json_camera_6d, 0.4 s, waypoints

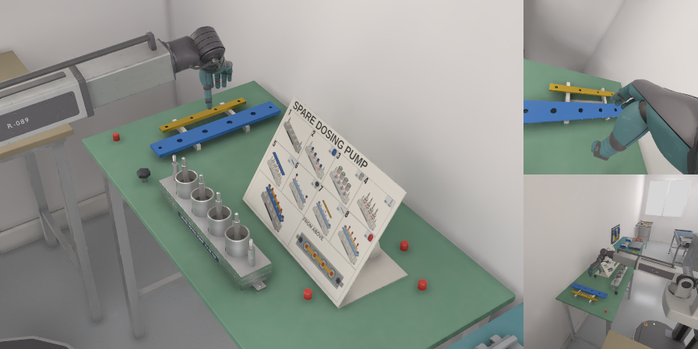R -131 -211 1914, 2 79 62, 7 -62 78, 82, tips 15 -1 122, 21 96 121, 4 96 123, -13 96 120, -28 96 101. Base. Camera 1220, -1 -78 -63
{"arm": {"position": [-0.131, -0.211, 1.914], "rotation": [-0.998, -0.026, 0.062, 0.065, -0.618, 0.784], "gripper": 0.082, "thumb": [0.015, -0.001, 0.122], "index": [0.021, 0.096, 0.121], "middle": [0.004, 0.096, 0.123], "ring": [-0.013, 0.096, 0.120], "little": [-0.028, 0.096, 0.101]}, "base": [0.000, 0.000, 0.000]}

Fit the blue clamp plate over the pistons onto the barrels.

{"arm": {"position": [-0.128, -0.231, 1.988], "rotation": [-0.970, 0.163, -0.181, -0.243, -0.601, 0.762], "gripper": 0.082, "thumb": [0.015, -0.001, 0.122], "index": [0.021, 0.096, 0.122], "middle": [0.004, 0.096, 0.123], "ring": [-0.013, 0.096, 0.119], "little": [-0.028, 0.096, 0.102]}, "base": [0.000, 0.000, 0.000]}
